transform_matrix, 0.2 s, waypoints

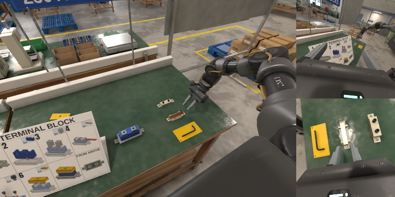R 491 -503 884, 2 57 -82, 100 -4 0, 31. L 407 409 1172, 43 -90 -10, -90 -44 4, 110. Head -29 46. Camera 120 -39 1510, 61 -33 -72, -48 -88 0
right matrix: 0.033 0.999 0.021 0.491 0.818 -0.039 0.574 -0.503 0.574 -0.001 -0.819 0.884; gripper: 0.031
left matrix: 0.080 -0.899 0.430 0.407 -0.070 -0.436 -0.897 0.409 0.994 0.042 -0.098 1.172; gripper: 0.110
head: -0.500 0.799

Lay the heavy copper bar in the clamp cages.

right matrix: 0.035 0.999 0.022 0.491 0.820 -0.042 0.572 -0.503 0.572 -0.002 -0.820 0.884
left matrix: 0.080 -0.900 0.429 0.408 -0.070 -0.434 -0.898 0.409 0.994 0.042 -0.098 1.172
head: -0.497 0.798
